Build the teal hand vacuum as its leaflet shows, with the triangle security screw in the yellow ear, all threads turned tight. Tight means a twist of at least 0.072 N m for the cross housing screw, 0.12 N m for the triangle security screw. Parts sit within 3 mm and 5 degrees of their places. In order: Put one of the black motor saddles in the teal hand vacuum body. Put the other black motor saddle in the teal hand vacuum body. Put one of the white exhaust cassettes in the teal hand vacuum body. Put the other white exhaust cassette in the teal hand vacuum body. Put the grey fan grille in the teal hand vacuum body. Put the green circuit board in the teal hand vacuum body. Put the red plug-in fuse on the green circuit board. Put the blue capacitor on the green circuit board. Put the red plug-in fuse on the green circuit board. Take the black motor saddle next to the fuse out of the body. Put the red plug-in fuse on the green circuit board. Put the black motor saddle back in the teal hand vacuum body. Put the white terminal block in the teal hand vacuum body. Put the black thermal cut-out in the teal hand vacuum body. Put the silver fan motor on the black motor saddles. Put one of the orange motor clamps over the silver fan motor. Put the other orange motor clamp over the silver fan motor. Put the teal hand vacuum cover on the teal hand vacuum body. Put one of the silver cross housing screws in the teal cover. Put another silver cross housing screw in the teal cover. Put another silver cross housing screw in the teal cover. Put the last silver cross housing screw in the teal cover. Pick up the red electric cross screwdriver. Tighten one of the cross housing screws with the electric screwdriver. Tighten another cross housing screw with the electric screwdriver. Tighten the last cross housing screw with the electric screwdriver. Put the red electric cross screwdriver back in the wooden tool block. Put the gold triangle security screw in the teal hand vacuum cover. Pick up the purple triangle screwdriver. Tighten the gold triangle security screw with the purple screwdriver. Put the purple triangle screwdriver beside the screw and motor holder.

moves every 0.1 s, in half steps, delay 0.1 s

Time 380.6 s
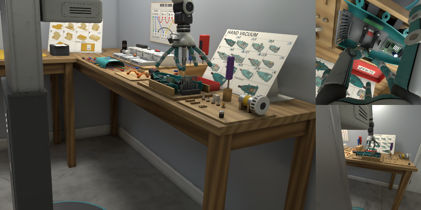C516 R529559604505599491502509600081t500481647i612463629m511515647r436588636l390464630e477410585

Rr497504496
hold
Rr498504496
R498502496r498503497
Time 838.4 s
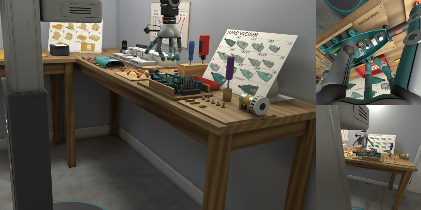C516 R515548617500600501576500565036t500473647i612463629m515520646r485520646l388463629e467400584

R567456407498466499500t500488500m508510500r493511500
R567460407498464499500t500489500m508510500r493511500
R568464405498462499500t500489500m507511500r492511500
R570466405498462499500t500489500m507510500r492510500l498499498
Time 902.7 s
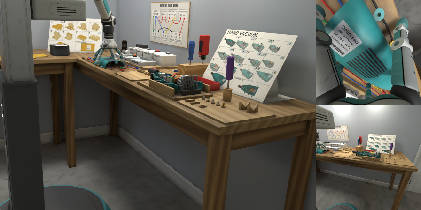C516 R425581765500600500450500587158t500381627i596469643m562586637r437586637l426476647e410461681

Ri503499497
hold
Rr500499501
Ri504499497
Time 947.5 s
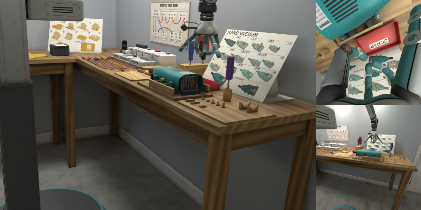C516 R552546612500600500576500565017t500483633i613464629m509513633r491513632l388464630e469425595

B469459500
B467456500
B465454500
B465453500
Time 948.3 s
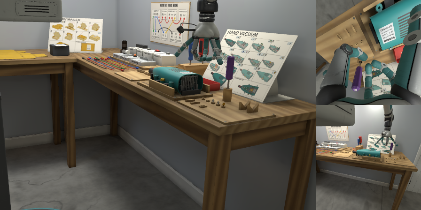C516 R545546564500600500576500565017t500483633i613464629m509513633r491513632l388464630e462425548

B475466500
B479472500
B484479500
B490486500
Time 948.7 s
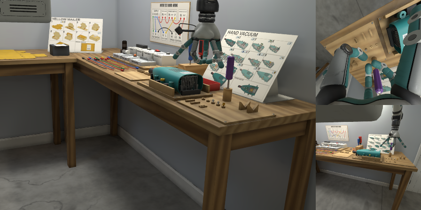C516 R542546548500600501576500565017t500483633i613464629m509513633r491513632l388464630e460425532

B495493500
hold
hold
hold
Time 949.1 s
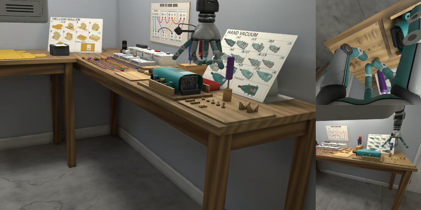C516 R542547547500600500576500565017t500483633i613464629m509513633r491513632l388464630e460425530

hold
hold
hold
hold
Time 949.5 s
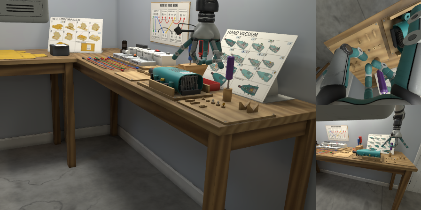C516 R542546546500600500576500565017t500483633i613464629m509513633r491513632l388464630e459425530

R509500501
R521506504
R529530506
R534554507
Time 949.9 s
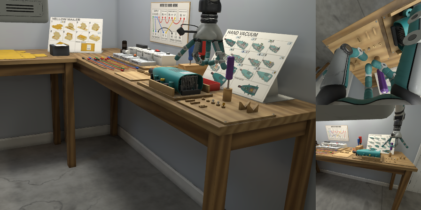C516 R546549547500600500576500565017t500483633i613464629m509513633r491513632l388464630e462431530

R532568506
R527570505
R521562504
R515552502
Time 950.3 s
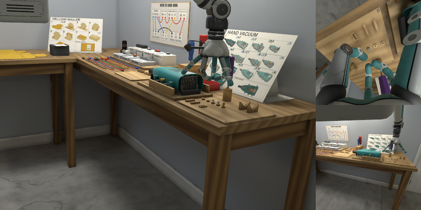C516 R553564549499600500576500565017t500483633i613464629m509513633r491513632l388464630e468447531

R509540501
R504530500
R502514501
hold
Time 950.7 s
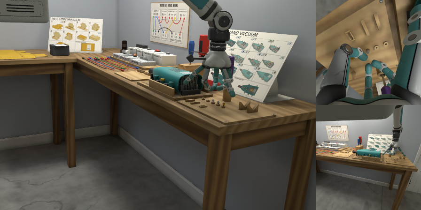C516 R554571549500600500576500565017t500483633i613464629m509513633r491513632l388464630e469455532

hold
hold
R497514498
R498530496
R498538496
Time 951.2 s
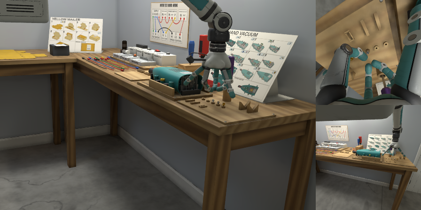C516 R554574549500600500576500565017t500483633i613464629m509513633r491513632l388464630e469457532

R497534498
R497526498
R497516498
R497508498
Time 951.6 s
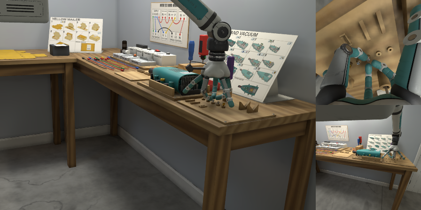C516 R554581549500600500576500565017t500483633i613464629m509513633r491513632l388464630e470462532

hold
hold
Rt500502500m499498500r500499500
Rt500505500m497496500r502496500
hold
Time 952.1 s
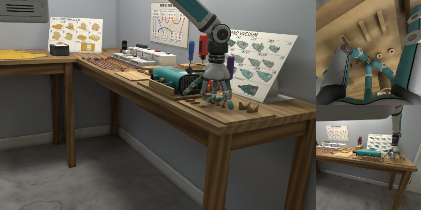C516 R554581549500600500576500565014t500485633i613464629m508512633r491512632l388464630e470463532

Rt500505500m497496500r503496500
Rt500505500m497495500r503496500
Rt500505500m497495500r503496500
Rt500501499i499500501m499499498r501499499
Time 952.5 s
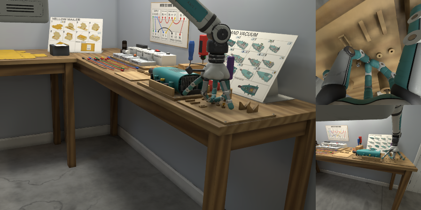C516 R554581549500600500576500565005t500490634i613464629m506508634r493509634l388464630e470463532

Rt500501498i497501503m499499497r501499498l501500501
R498496499t500501497i496501504r501499497l503501502
R498478499i495502504l503501503
R497456501498496499500i494502505
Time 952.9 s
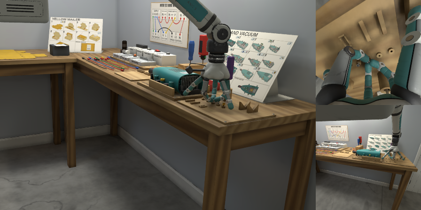C516 R554580549500600500576500565006t500489633i609464632m506508633r493509632l391464632e470461532

R491436506499486497500r501499499l504501503
R481426516500474496500i497501503m499500499l502501502
R464420536501462494500
R447424556502452492500l501501501
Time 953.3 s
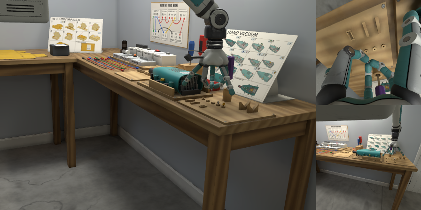C516 R550565553504600501563497578006t500489632i605466636m506508632r493509632l393465634e466443534

R431438570501444491500i501500499l500500499
R421454578499438490500
R418470583497434489500i502499498l501500500
R417482585497434486500i499500500l503501502
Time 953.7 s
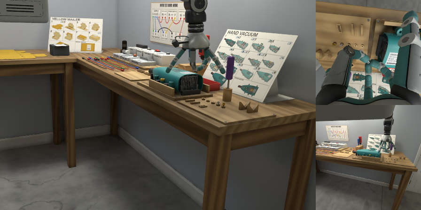C516 R534554570511599504521494598006t500489632i606466635m506509632r493509632l394466634e456424541

R416492587495434485500
R416498587494434487500
R418506583494438487500
R424512578494444487500
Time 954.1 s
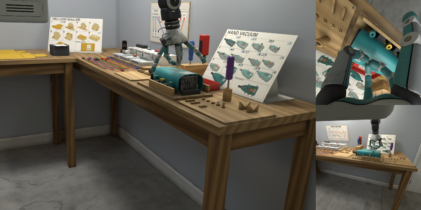C516 R517554589520598507472499596006t500489632i604466636m506509632r493509632l396467636e446416551

R432516568495454490500
R442518560494462491500
R452522548495470492500
R462524535498478496500
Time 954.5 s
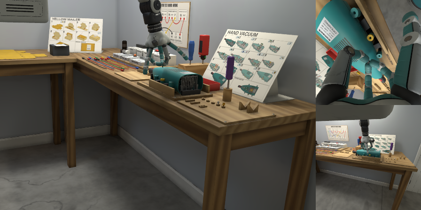C516 R504559603524597508445507583006t500489632i604466636m506509632r493509632l397467636e440416560

R475522522498486496500
R484520514499490497500
R492512505
hold
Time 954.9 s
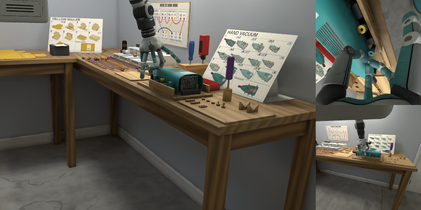C516 R500563607525596509438509578006t500489632i604466636m506509632r493509632l397467636e440419563

R499498497500500500500
hold
hold
R496508495
R493514493
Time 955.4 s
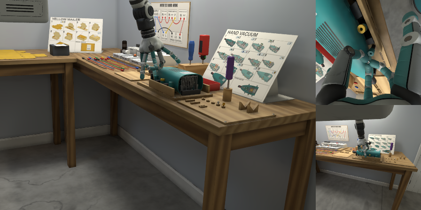C516 R500564607525596509438509578006t500489632i604466636m506509632r493509632l397467636e440419563

R494516494
R498512496
R499508497
R499504497
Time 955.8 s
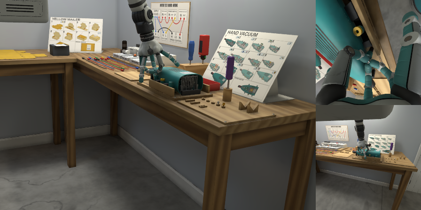C516 R499567607525596509438509578006t500489632i604466636m506509632r493509632l397467636e441421564

R499504497
R499504497
R499504497
R499504497
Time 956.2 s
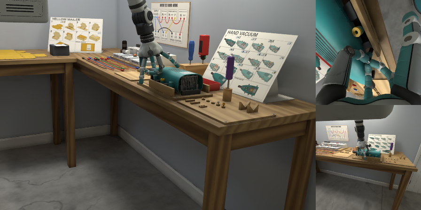C516 R499568607525596509438509578006t500489632i604466636m506509632r493509632l397467636e441422564

hold
R498502496i500500501m499500500r501498498
hold
hold
